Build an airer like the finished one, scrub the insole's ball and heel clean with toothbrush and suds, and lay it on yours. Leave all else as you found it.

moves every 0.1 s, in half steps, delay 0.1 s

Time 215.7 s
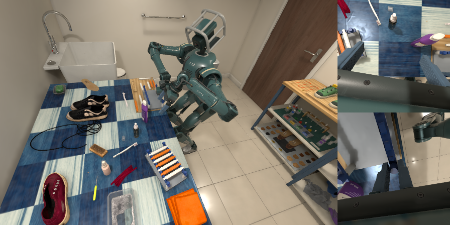C544 R508697482499600499596501529017e482622551 L501648414450587494489500599110e592635397

hold
R501512503
R501504503503500499510
R501502503
hold
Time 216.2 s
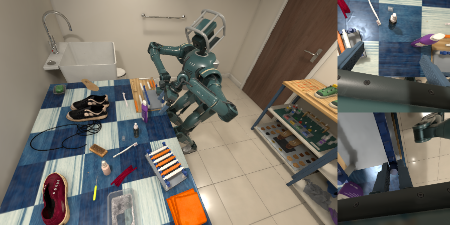C544 R508698483499600500596501529021e482623551 L501649414450587494489500599110e592635397

hold
R498492499
R497462501
R493432507e502458518
R480428527500498500503
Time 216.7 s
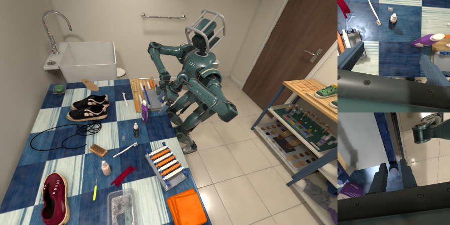C544 R508695483500600500596500529026e482621552 L501648414450587494489500599110e592635397

R461442549
R443468570
R435486582500498500500
R431502589
R431508589
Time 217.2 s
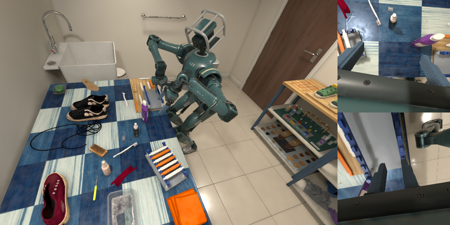C544 R497682496499600500595501530029e478614569 L501648414450587494489500599110e592635397

R429512588501498498500
R430514586
R432518587500498500500e503516588
R433522585e508514584
R433526585502498501500e511518579
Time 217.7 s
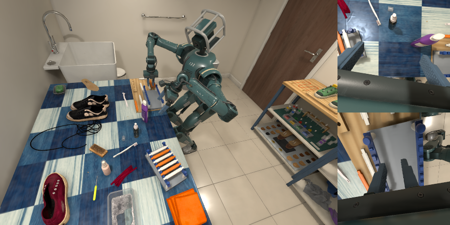C544 R479685519500600500595500532029e476618594 L501648414450587494489500599110e592635397

R434530584e513522572
R436536580500498500500e514528564
R442546572500498500500e513528554
R454560556e507532533
R471568538e502530518
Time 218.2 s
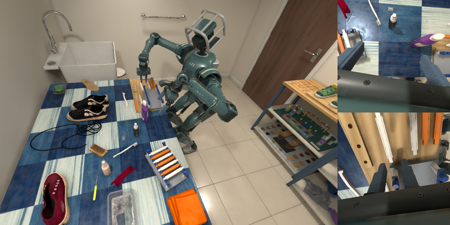C544 R462694540500600499594500533029e480624612 L501648414450587494489500599110e592635397

R485546519
R496518507
hold
hold
R500514496
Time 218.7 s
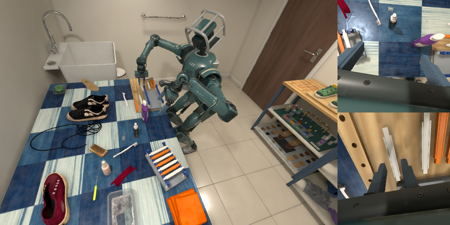C544 R458703545500600500594500534029e480629615 L501648414450587494489500599110e592635397

R502528494
R500536496
R498530499
R500520500
R500510500502500501483
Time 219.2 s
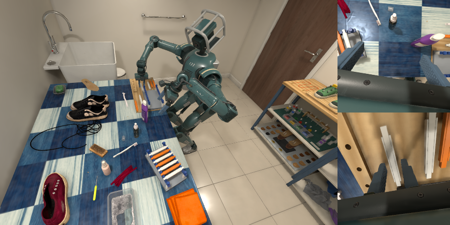C544 R458709544500600500594500534029e479631613 L501648414450587494489500599110e592635397

hold
hold
hold
R500494500
R500462500
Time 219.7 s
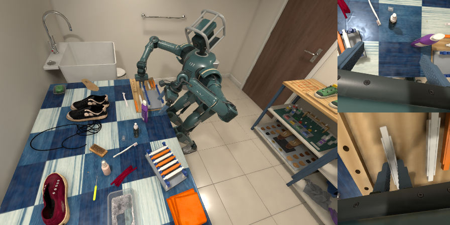C544 R458711544500600500594500534015e479632613 L501648414450587494489500599110e592635397

R500426500498500499496
R498406499
R502408497500498500500
R511418483500488500500
R520430465500474500500e497464475
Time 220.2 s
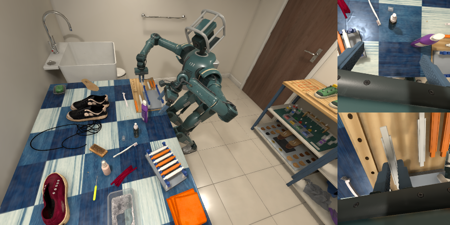C544 R458693544500600500594500534015e481625615 L501648414450587494489500599110e592635397

R536452437500454500500e488470452
R549470417500440500500e482478431
R557482408500432500500
R556484405500430500500
R556486405500430500500
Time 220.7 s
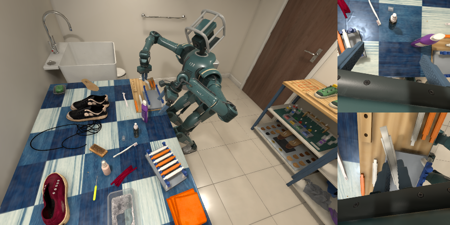C544 R468682528500600500572500570015e478618602 L501649414450587494489500599110e592635397

R557486404500430500500
R556488405498430499500
R558490406498430499500
R558492406498430499500e510498404
R555494407499432502500
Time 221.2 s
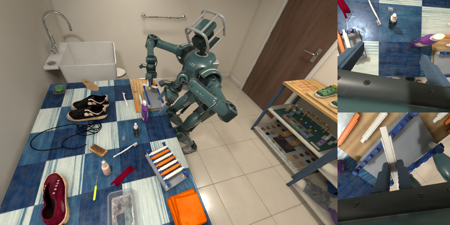C544 R483678503500600501516499599015e476618578 L501648414450587494489500599110e592635397

R548506419499442502500
R537526438498454499500
R520556465498474499500
R506574487
R500556500
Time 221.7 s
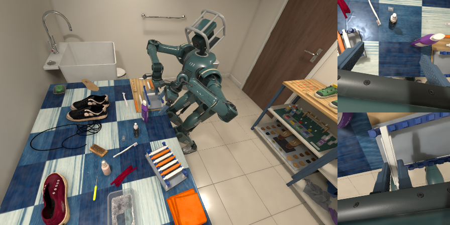C544 R494683485500600500471500596015e479622559 L501648414450587494489500599110e592635397

R500522500500500500500
hold
hold
R501504503499500502500
R500510504
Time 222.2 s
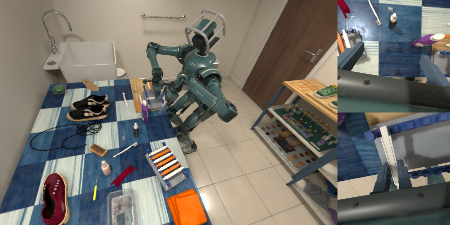C544 R494690485500600500470500595015e479626558 L501648414450587494489500599110e592635397

R501518503
R499520502
R500518500
R500512500
R500506500
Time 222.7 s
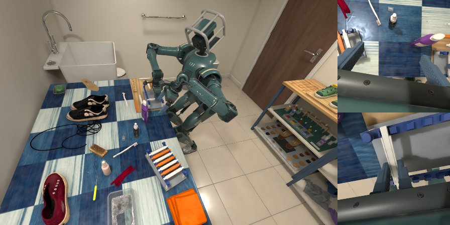C544 R494694485499600500470500595015e478628559 L501648414450587494489500599110e592635397

R500502500
hold
hold
R500502500500500500510
R500502500500500500503
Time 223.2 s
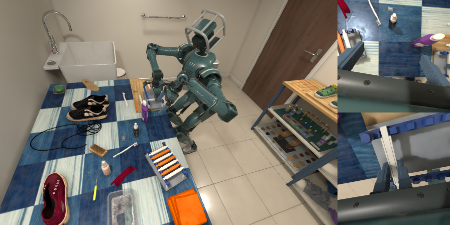C544 R494695485499600500470500595015e478628559 L501648414450587494489500599110e592635397

hold
hold
R500492500
R500482500
R491470499500506500510
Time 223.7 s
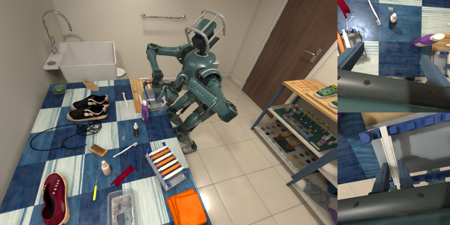C544 R494695485499600500470500595018e478628559 L501648414450587494489500599110e592635397

R475462498500514500500
R461468498500530500500
R459484497500550500500
R458498499500562500500
R452506497500566500500
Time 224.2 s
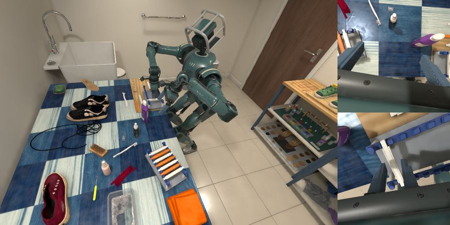C544 R488688485499600500491500600028e478624560 L501648414450587494489500599110e592635397

R444510498500566500500e501498498
R444514498500566500500
R443514496500566500500
R444518498500566500500
R444520498500566500500
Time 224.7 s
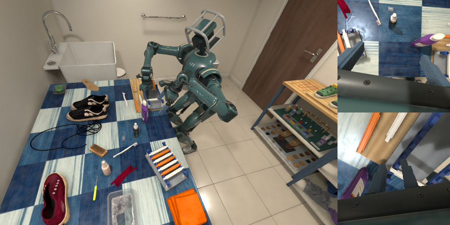C544 R474690484500600500548500588028e478625559 L501648414450587494489500599110e592635397

R444522498500566500500
R449524498500566500500
R459524497500566500500
R463532498500554500500
R465548499500534500500
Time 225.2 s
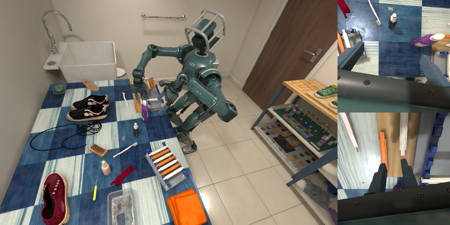C544 R461696483500600500589500545028e479630556 L501648414450587494489500599110e592635397

R472548499500514500500
R486526500
hold
hold
hold
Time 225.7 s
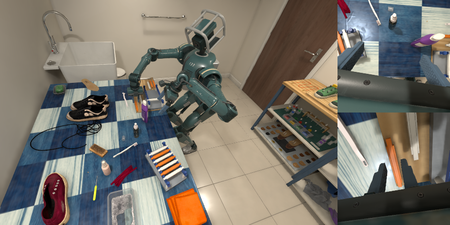C544 R455704483501600500595499530028e480635553 L501648414450587494489500599110e592635397

R501524498
R502546497
R502540497
R501518498501500503484
hold
